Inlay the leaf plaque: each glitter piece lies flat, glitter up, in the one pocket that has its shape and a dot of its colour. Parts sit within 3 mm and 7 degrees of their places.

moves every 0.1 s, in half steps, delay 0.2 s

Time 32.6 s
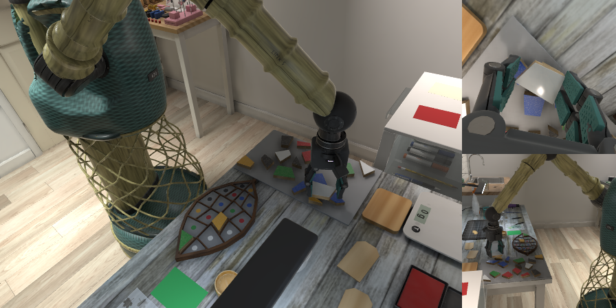C540 R540648383501600500403501523061e457504409

R384500460499522503500e446460482
R382500461501522502500
R382500461501522502500
R384498462499522503500
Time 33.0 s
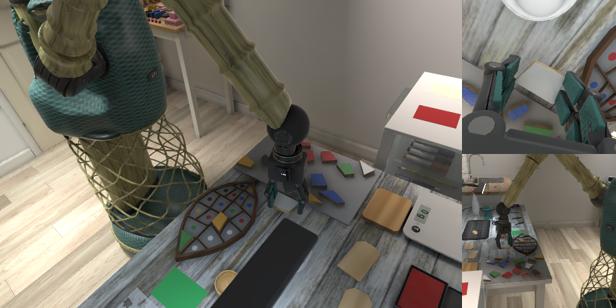C540 R515648375501600500408501540061e444495404

R383500463499524503500
R384502462501524502500
R398504466501520502500
R417508470499516503500e462490479
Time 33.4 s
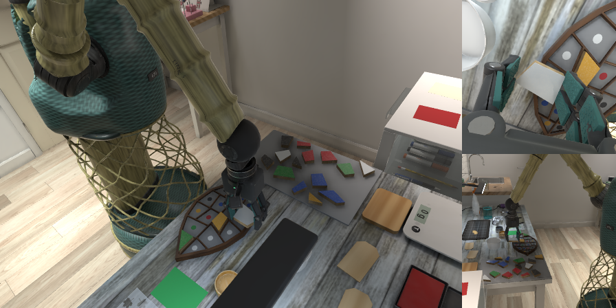C540 R489648367501600500417500555061e433489401

R443514481499510503500e477498482
R467514488500506500500e492504490
R486510496e501504497
Re502500499
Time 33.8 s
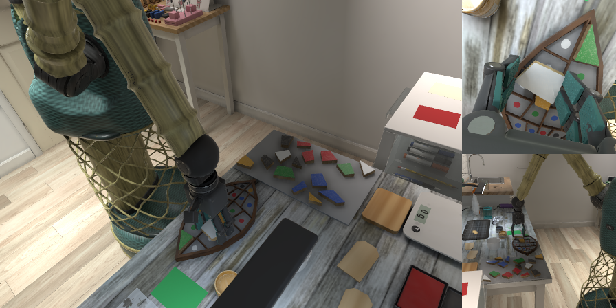C540 R474650362500600500423500563061e427488397

R500498500498500501500
R500498500
hold
hold
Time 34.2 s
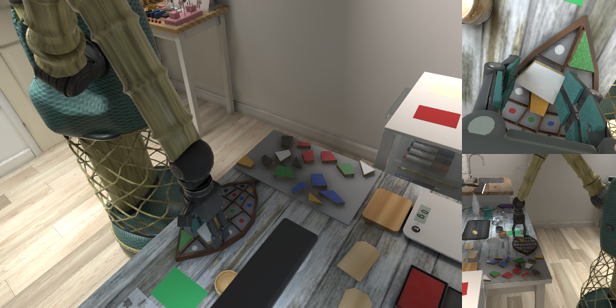C540 R472651361500600500423500564061e427488397

hold
hold
R503498501
hold
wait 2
